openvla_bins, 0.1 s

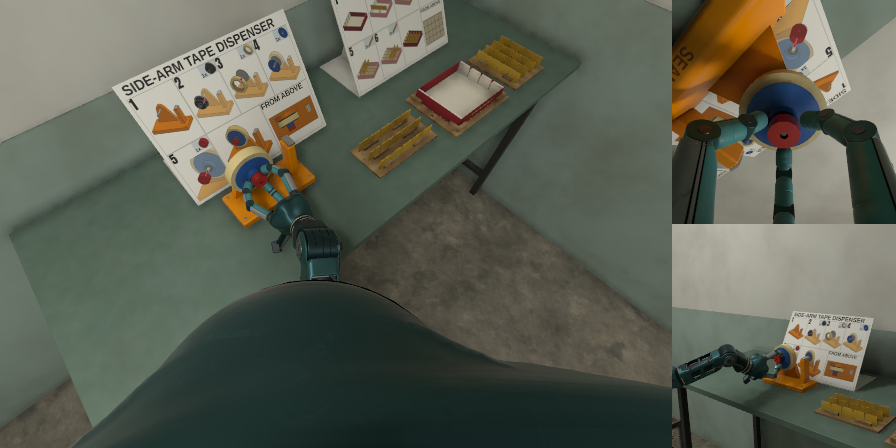R -166 -94 729, -66 -66 36, -25 -25 -93, 39, tips 0 -28 152, 24 14 152, -24 14 152. Base. Camera 706, 0 -48 -88

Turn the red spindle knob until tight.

129 128 128 155 157 113 69 128 128 128 128 128 128 128 128 128 128 128 128
